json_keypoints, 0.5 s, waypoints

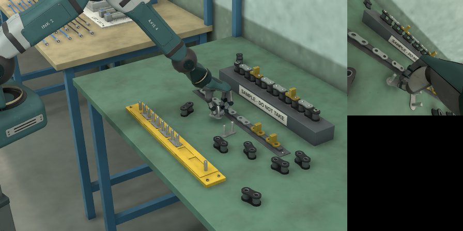R 646 -268 43, 0 0 -100, 90 -44 0, 2, tips 16 36 124, 21 53 125, 4 52 125. Base. Camera -566 -1304 950, 60 62 -50, 70 -72 -5
{"arm": {"points": [645.2, -267.7, 163.0, 635.6, -263.0, 42.9, 655.6, -272.7, 43.0], "thumb": [15.6, 35.6, 123.9], "index": [20.9, 53.4, 125.2], "middle": [3.7, 52.5, 124.9]}, "base": [0.0, 0.0, 0.000]}

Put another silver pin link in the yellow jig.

{"arm": {"points": [597.4, -281.2, 173.8, 589.5, -277.5, 53.7, 607.5, -286.2, 53.9], "thumb": [15.5, 40.4, 122.9], "index": [21.2, 52.0, 124.5], "middle": [4.0, 51.1, 124.4]}, "base": [-0.6, 0.0, 0.000]}
